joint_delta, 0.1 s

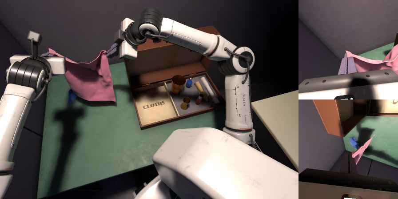R joints 133 25 -101 72 -70 66 -13, 618 -60 1153, 62 35 -70, -75 53 -40, 2. L joints 142 24 -125 72 -75 43 16, 703 136 1187, 86 -21 -47, -37 -89 -28, 2. Torso joints 208. Base. Camera 124 87 1584, 43 -30 -85, -57 -82 -1

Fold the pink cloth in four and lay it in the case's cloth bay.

R485467494401497529416498 L464473489471409486568498 T499 B500500500
